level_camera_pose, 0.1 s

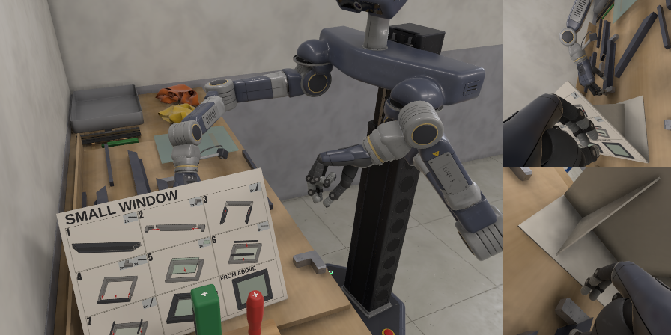R -165 670 826, -22 97 -11, 36 -2 -93, 47, tips 15 16 124, 23 78 125, 6 78 125, -10 41 66, -21 39 59. L 144 490 691, -34 90 -26, 81 15 -56, 5, tips 15 -37 125, 24 -57 125, 6 -57 125, -10 -41 66, -21 -39 59. Base. Camera 749, 0 51 86, 100 1 0
R459668457478597489536498407047t500500500i500500500m500500500r500500500l500500500 L536623423466590474581515444005t500500500i500500500m500500500r500500500l500500500 B500500500

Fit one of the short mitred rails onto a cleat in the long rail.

R463662466476596484551499414047l500499501 L536622423466590474581515444005t500501500i500500499m500500499
